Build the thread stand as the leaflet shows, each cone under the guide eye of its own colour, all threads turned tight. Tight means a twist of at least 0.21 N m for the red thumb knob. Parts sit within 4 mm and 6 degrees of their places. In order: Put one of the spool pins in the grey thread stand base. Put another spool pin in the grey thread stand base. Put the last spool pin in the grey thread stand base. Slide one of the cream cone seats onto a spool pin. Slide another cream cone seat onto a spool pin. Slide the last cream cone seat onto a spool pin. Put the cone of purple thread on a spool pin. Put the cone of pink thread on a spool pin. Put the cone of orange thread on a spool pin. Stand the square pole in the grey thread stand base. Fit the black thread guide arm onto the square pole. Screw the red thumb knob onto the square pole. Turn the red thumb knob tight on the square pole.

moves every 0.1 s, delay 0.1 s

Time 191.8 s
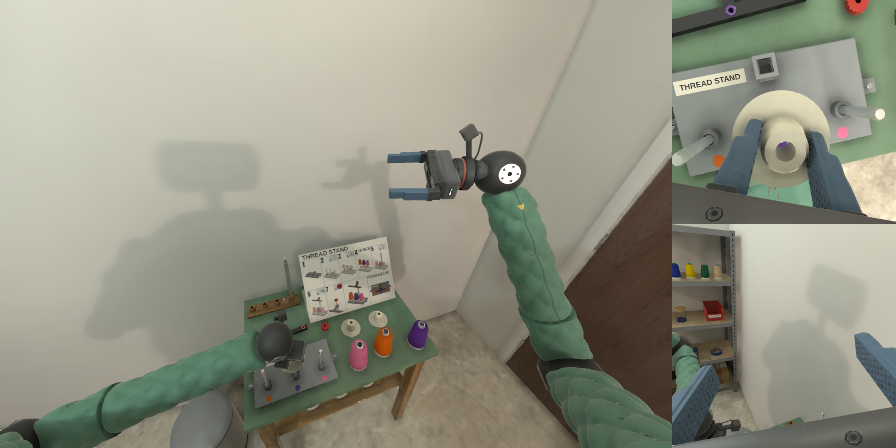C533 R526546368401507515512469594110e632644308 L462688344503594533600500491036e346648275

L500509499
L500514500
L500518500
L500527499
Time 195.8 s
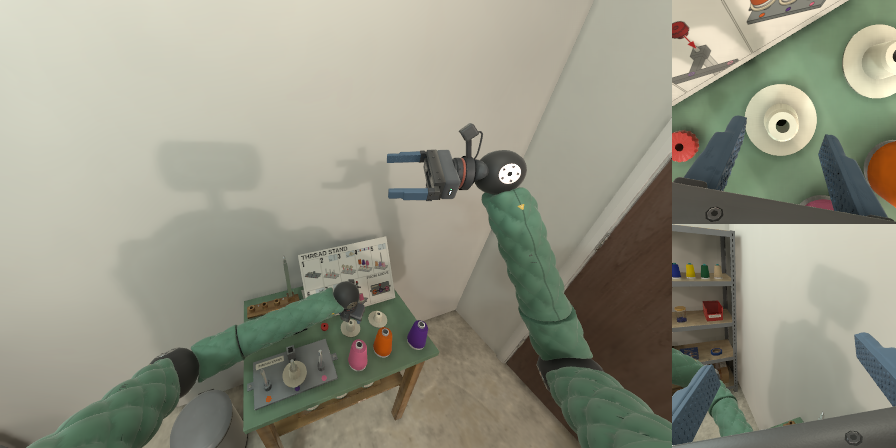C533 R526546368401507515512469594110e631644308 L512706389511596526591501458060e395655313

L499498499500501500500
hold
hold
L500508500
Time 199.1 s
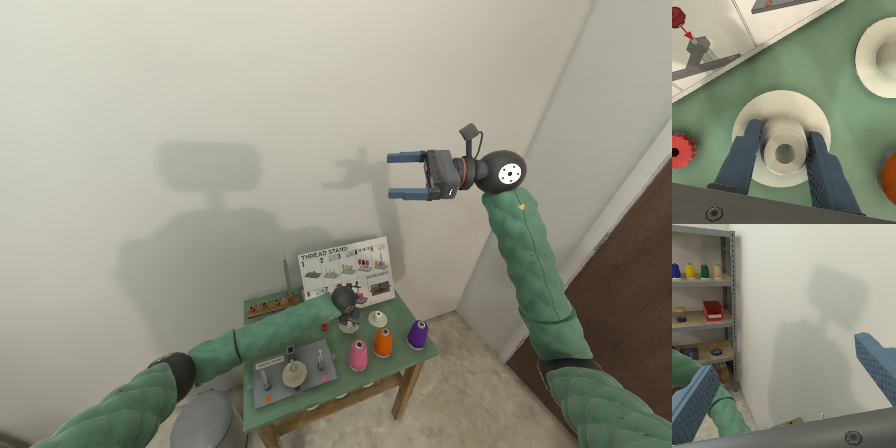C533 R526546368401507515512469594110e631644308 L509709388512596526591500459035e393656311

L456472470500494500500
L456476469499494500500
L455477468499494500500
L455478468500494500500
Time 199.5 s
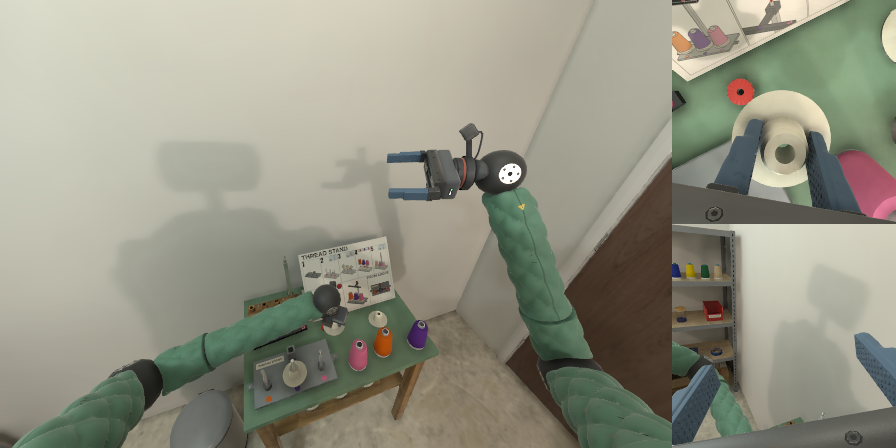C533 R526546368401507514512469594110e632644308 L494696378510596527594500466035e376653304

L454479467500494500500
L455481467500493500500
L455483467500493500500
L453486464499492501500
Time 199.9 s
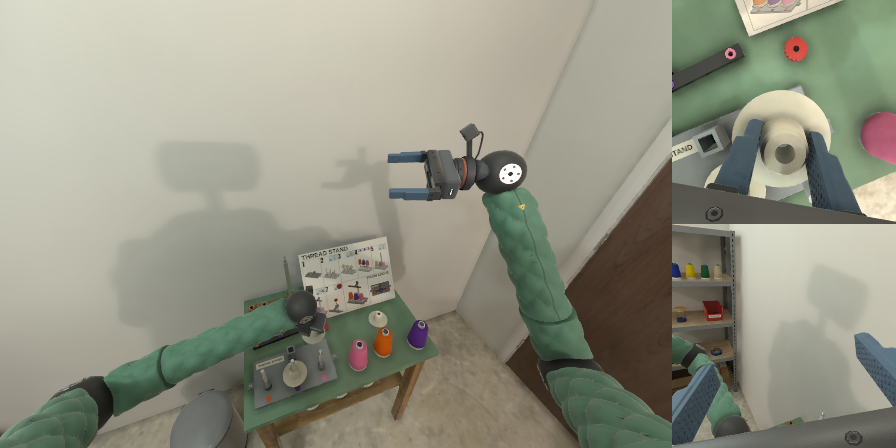C533 R526546368401507515512469594110e632644308 L476688365508596528597499475035e359649293

L453490464499492500500
L454493463500492500500
L454495462500492500500
L458496463500492501500
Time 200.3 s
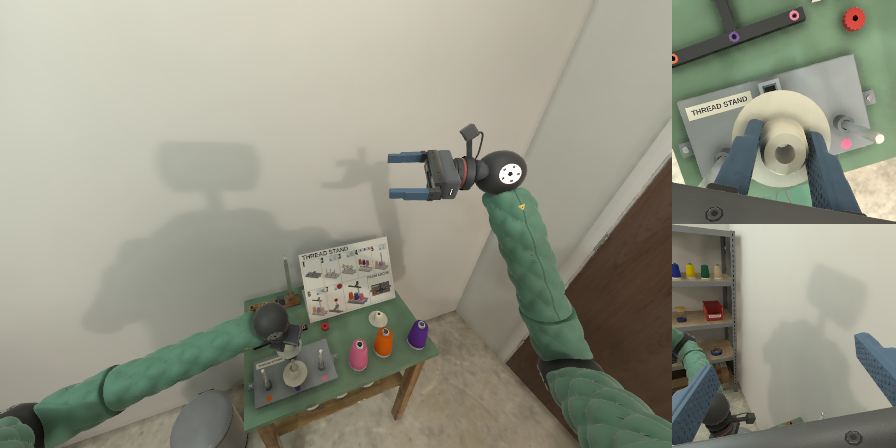C533 R526546368401507515512469594110e632644308 L457684350505596529599499486035e342642277

L464499469500493501500
L473503477500494500500
L484510486e489490486
L495515494
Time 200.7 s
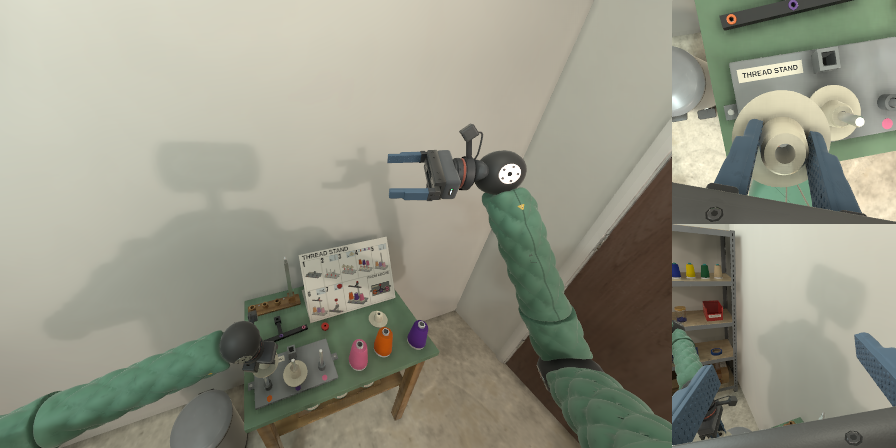C533 R526546368401507515512469594110e632644309 L442684338501596529600500496035e330634263

L500512498
L501504499
hold
L500498499
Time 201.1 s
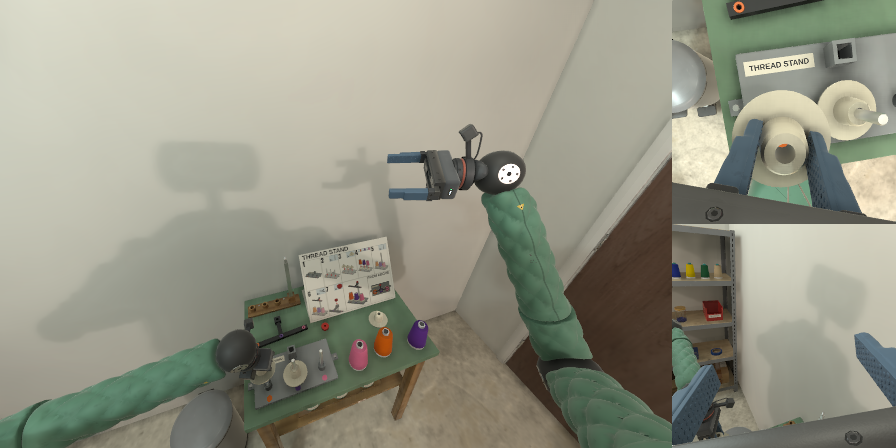C533 R526546369401507515512469594110e632644309 L440688336501596529600500497035e329634261

hold
hold
L501499499
L502499500
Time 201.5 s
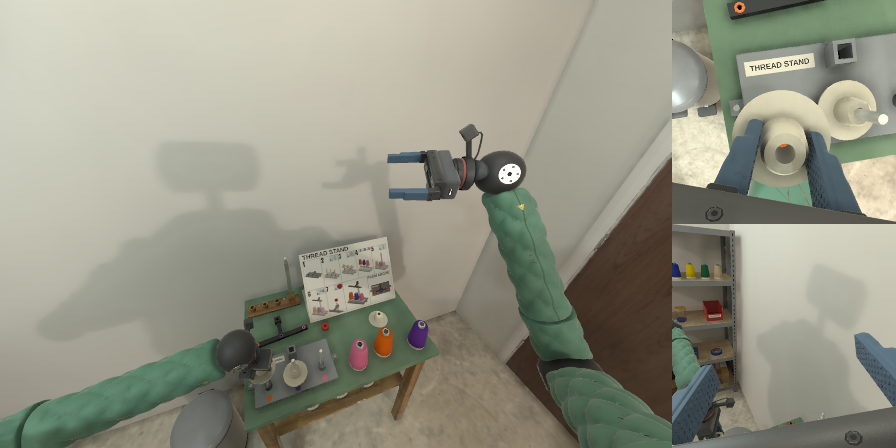C533 R526546368401507515512469594110e632644309 L440688336501596529600500497035e329633261

hold
hold
hold
L500504498499500500500
L500510498
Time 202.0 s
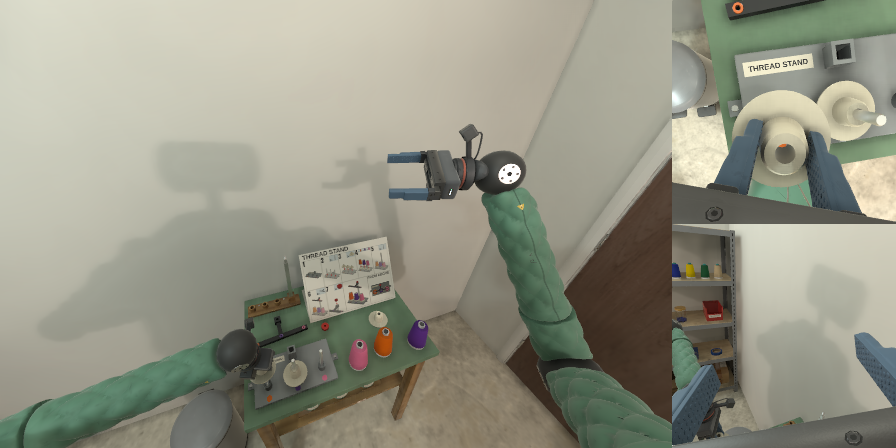C533 R526546368401507515512469594110e632644309 L441688337501596529600500497035e329634261

L500515499
L500518499
L500526499
L500534499
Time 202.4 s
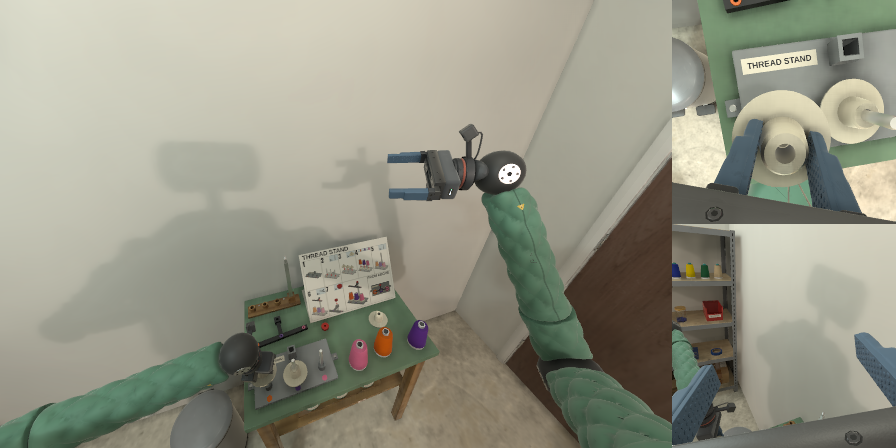C533 R526546368401507515512469594110e632644309 L441694337501596528600499497035e330636260

L500535499
L501532498e508510499
L501523499
L500516499
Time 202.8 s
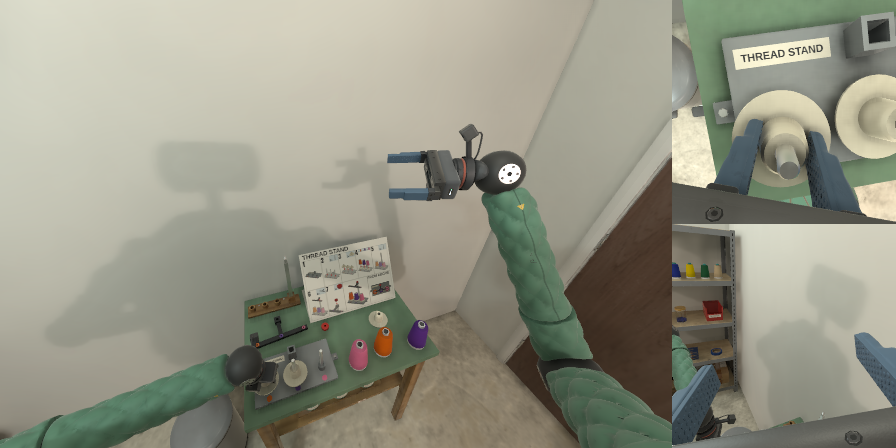C533 R526546368401507515512469594110e632644309 L441709336501596528600500497035e332640258

L500508499
hold
hold
hold
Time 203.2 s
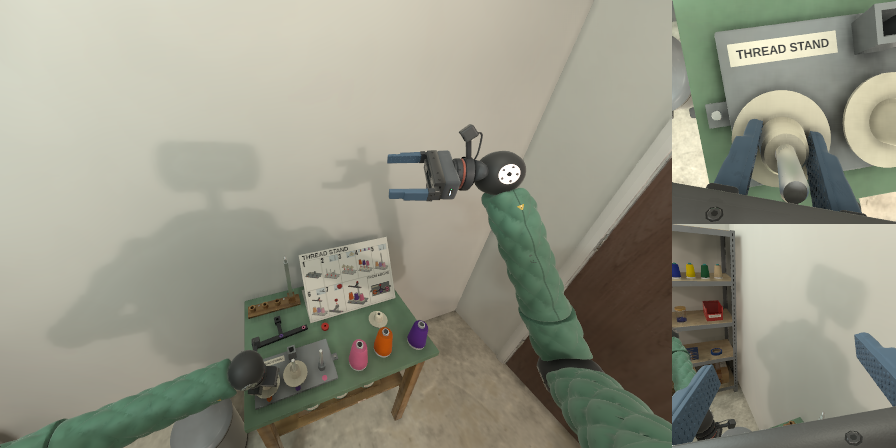C533 R526546368401507515512469594110e632644309 L441713337501596528600499497035e333641257

L500501499500499500519
hold
hold
hold
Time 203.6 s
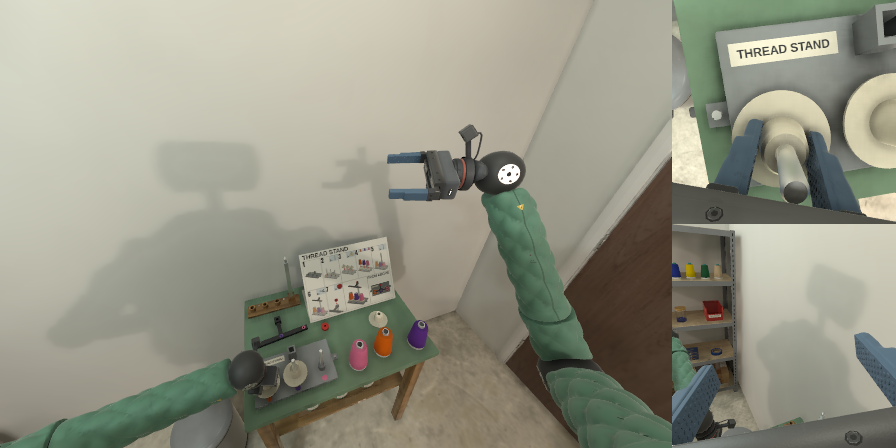C533 R526546369401507515512469594110e632644309 L441713337501596528600499498036e333641257

hold
hold
L500497500
L500493507
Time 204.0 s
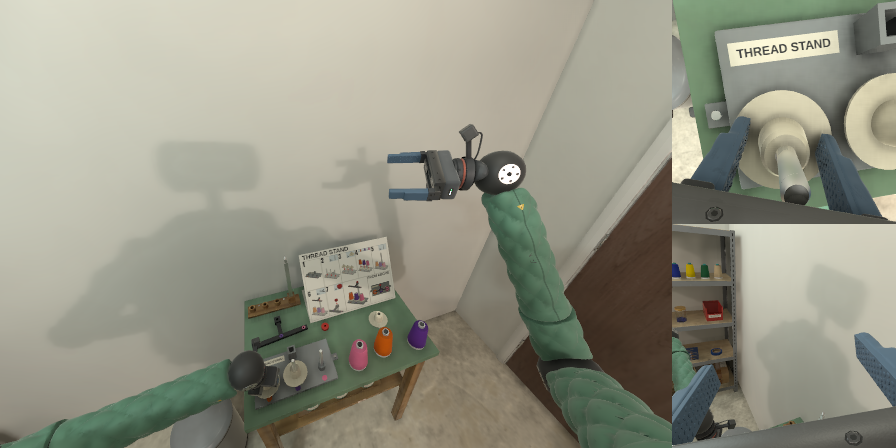C533 R526546368401507515512469594110e632644309 L441714336501596528600499498054e333641257

L501488517
L505482531500501500500
L511478542500502500500
L522479545501504500500
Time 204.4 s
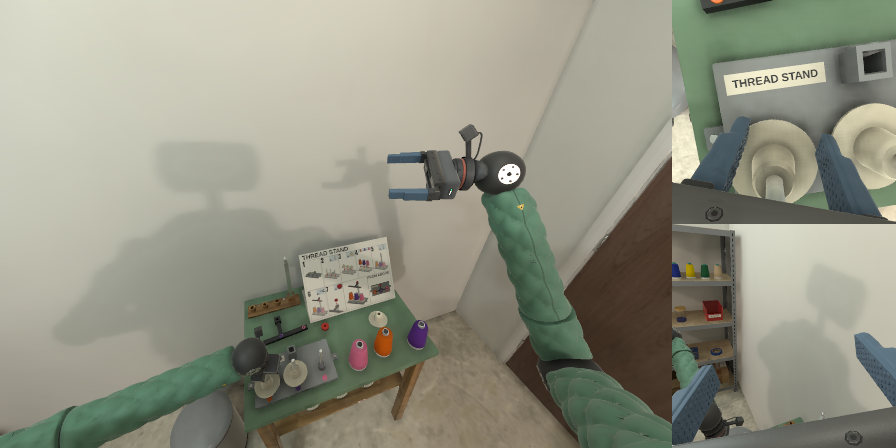C533 R526546369401507515512469594110e632644309 L442708346502596528600499497054e335642261

L532484541501506500500e529512543
L543491533501508500500e535515543
L551496527501509500503
L554502520501510500500
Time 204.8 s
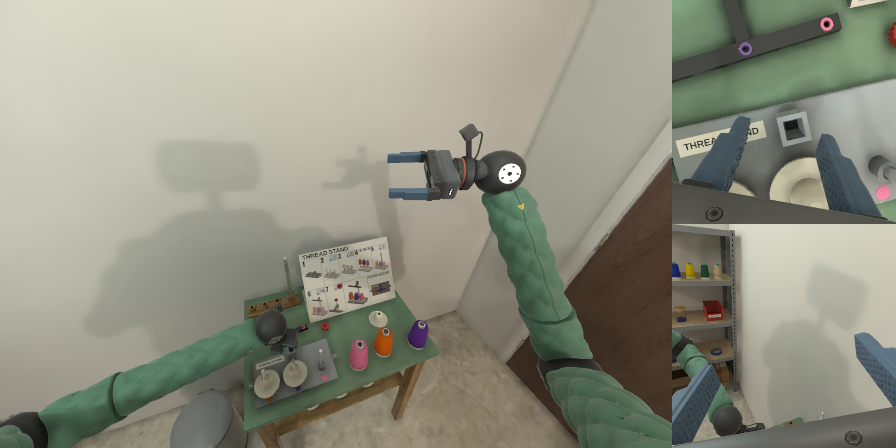C533 R526546368401507515512469594110e632644308 L456703362504596528599500487054e345646277

L556503518501510500500
L555503519501510500500
L555503520501509500500
L553501522501509500500
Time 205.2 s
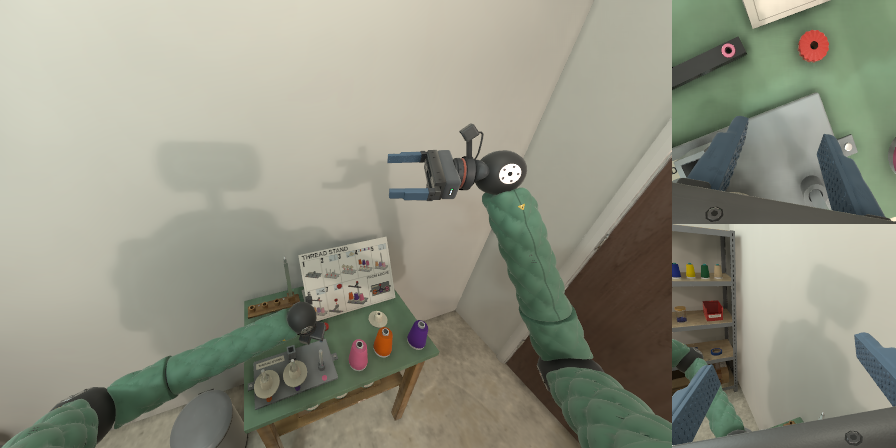C533 R526546368401507515512469594110e632644308 L479705370508596528596500473057e363653291

L553501523501509500500
L551499525501508499500
L551499525501508499500
L550498526501508499500
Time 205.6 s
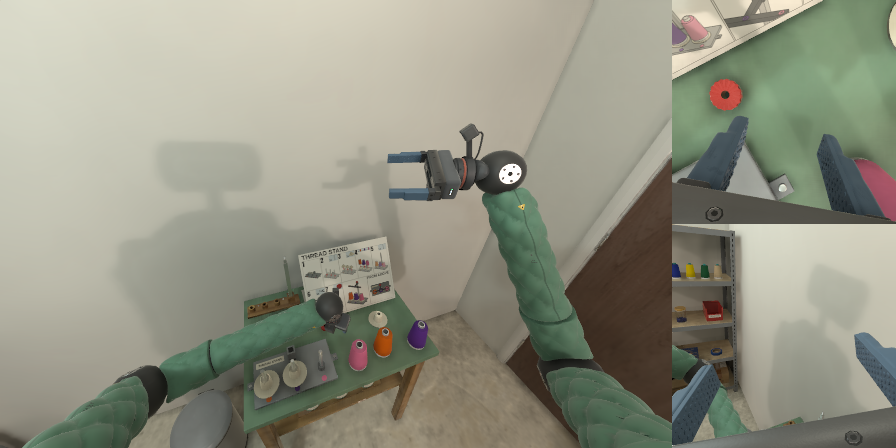C533 R526546368401507515512469594110e632644308 L501706381511595528592500462057e381657303

L551499526501508500503
L550498526501507500500
L551498525501507500500
L551498522501505499500
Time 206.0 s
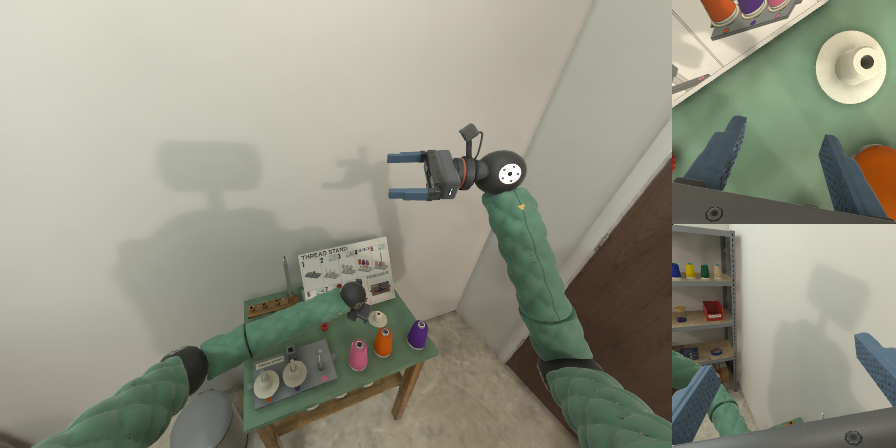C533 R526546368401507515512469594110e631644308 L522706392514595527588501452060e400656315

L548498518501503499500
L540498512500502499500
L527497507
L513498503
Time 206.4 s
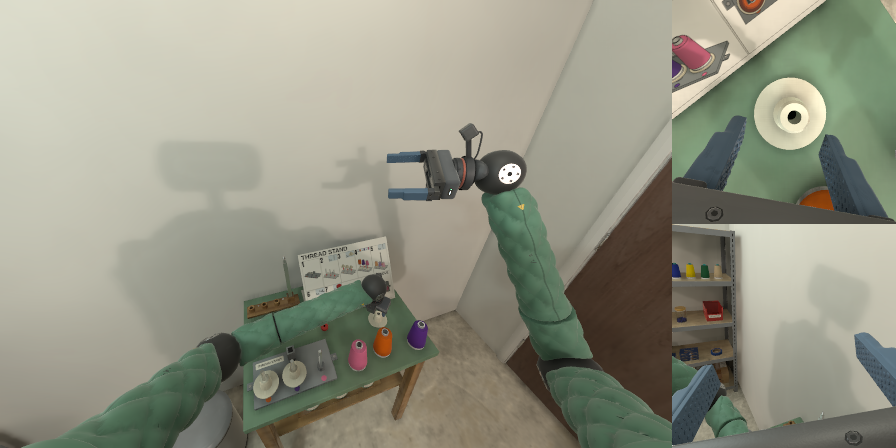C533 R526546368401507515512469594110e631644308 L540706399516595526585500448060e419653323

hold
hold
hold
hold
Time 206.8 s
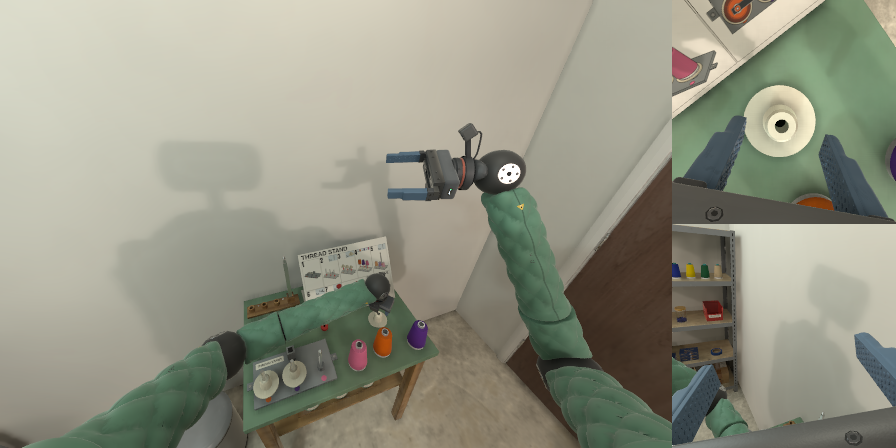C533 R525546367401507515512469594110e631644308 L542706400516595527585500448060e422653324

hold
hold
L498498498
hold
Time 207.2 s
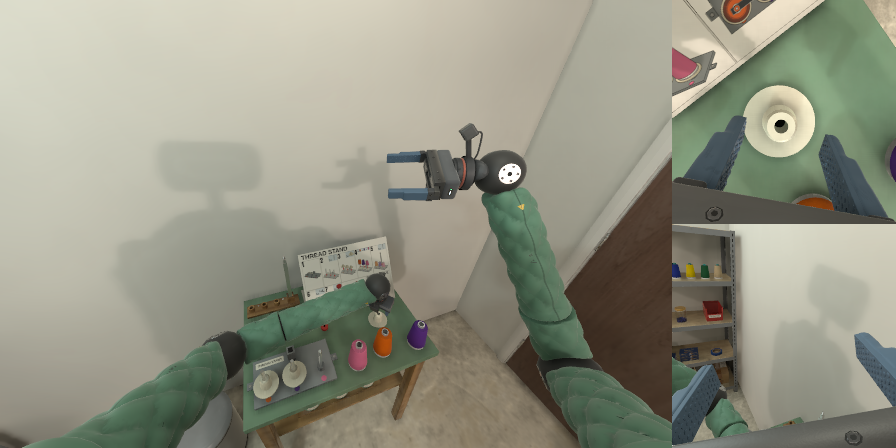C533 R526546368401507515512469594110e631644308 L542706399516595527585500448060e422653324

hold
hold
hold
L500507501
L501517502
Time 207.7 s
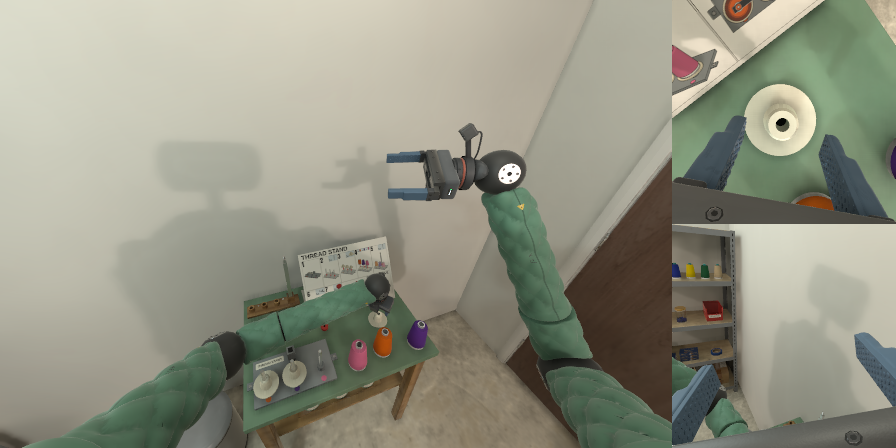C533 R526546368401507515512469594110e631644308 L542706399516595527585500448060e422653324

L502525503
L502526503501500500500
L501523502
L500518500
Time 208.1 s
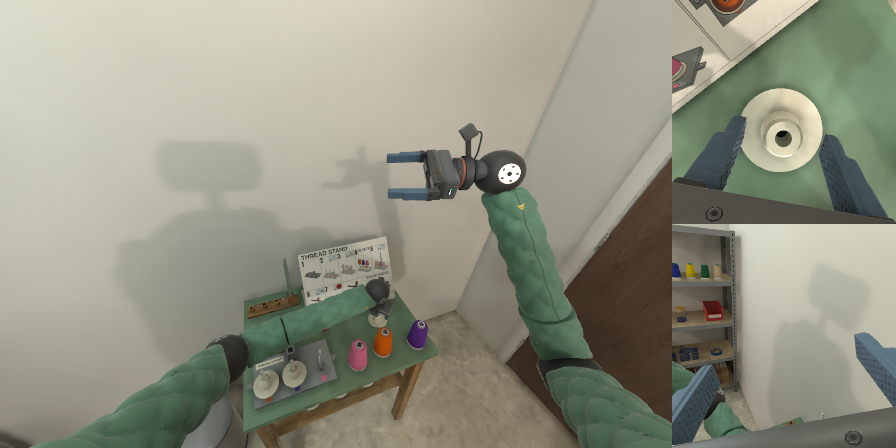C533 R526546368401507515512469594110e631644308 L543716401516595527585500448060e425655322

L499509500
L499502499
hold
L499498499500500500460
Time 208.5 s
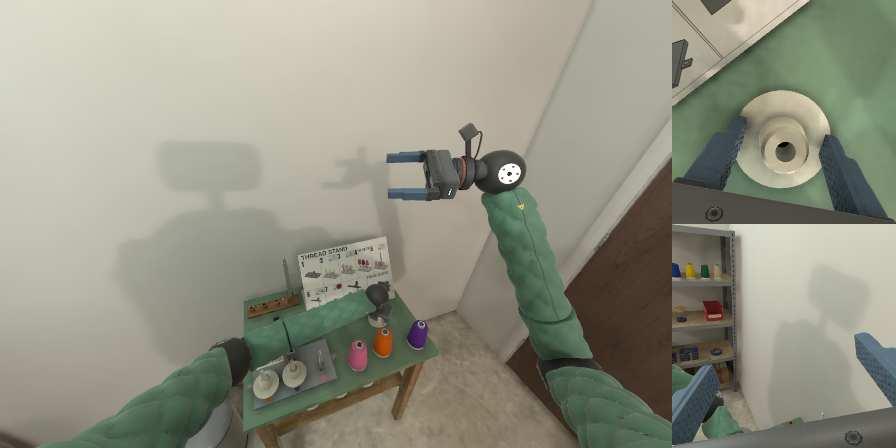C533 R525546368401507515512469594110e631644308 L543721401516595527585500448060e426656321

L499498499500500500460
L499498499500500500460
L499499499500500500460
L499499499500500500463
hold
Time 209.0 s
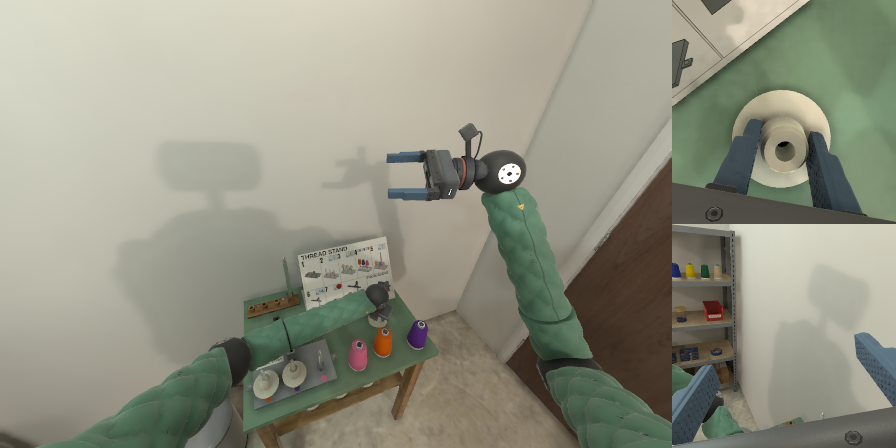C533 R526546368401507515512469594110e631644308 L543721401516595527585500448036e426656321

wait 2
L498490498
L494481496
L484473489
L472470482
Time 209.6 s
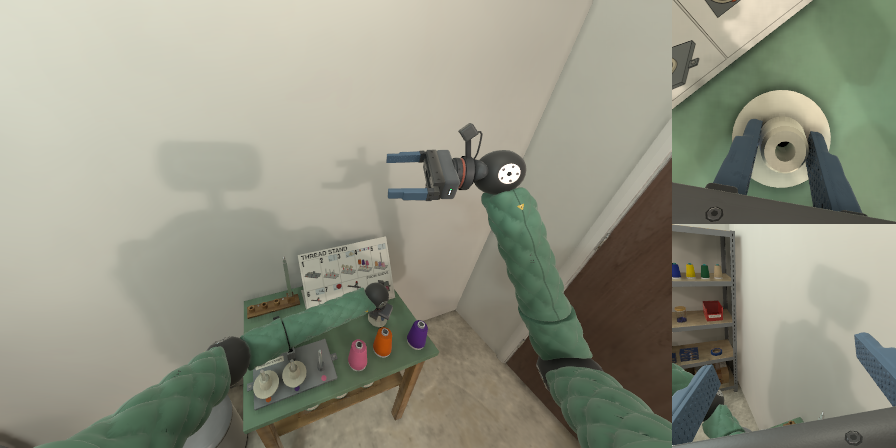C533 R525546368401507515512469594110e631644308 L542718401516595527585500448036e424655321

L464468477500499500500
L461469474
L460470473500499500500
L459470472
